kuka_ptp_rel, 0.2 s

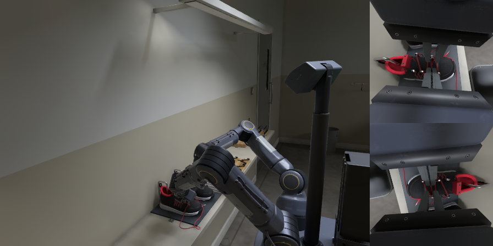R joints 7 50 61 95 -74 75 -17, 503 -2 118, 34 5 -94, 94 0 34, 12. L joints 12 31 24 104 19 30 -109, 508 36 106, 25 -68 -69, -94 0 -34, 2. Torso joints 470. Base. Camera -27 975 719, 47 -85 -23, -88 -48 -4

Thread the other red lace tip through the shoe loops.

R: PTP_REL {A1 0.01, A2 0.03, A3 -0.03, A4 -0.13, A5 0.04, A6 0.05, A7 -0.14}
R: GRIP(0.0)
L: GRIP(0.1)
